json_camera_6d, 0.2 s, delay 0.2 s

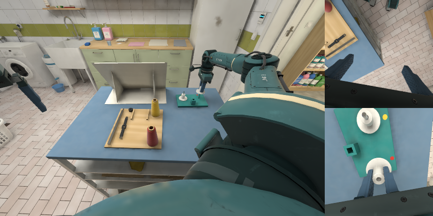R 255 -124 765, 0 74 67, -2 -67 74, 22. L -348 24 262, 0 74 67, -72 46 -52, 110. Base. Head -44 42. Camera 510, 0 -74 -67
{"right": {"position": [0.255, -0.124, 0.765], "rotation": [-1.000, 0.016, -0.018, -0.024, -0.672, 0.741], "gripper": 0.022}, "left": {"position": [-0.348, 0.024, 0.262], "rotation": [0.694, 0.481, -0.536, -0.720, 0.463, -0.517], "gripper": 0.110}, "base": [0.000, 0.000, 0.000], "head": [-0.766, 0.731]}

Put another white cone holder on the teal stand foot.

{"right": {"position": [0.255, -0.119, 0.769], "rotation": [-1.000, 0.016, -0.019, -0.024, -0.672, 0.740], "gripper": 0.000}, "left": {"position": [-0.348, 0.024, 0.262], "rotation": [0.694, 0.481, -0.536, -0.720, 0.463, -0.517], "gripper": 0.110}, "base": [0.000, 0.000, 0.000], "head": [-0.765, 0.731]}
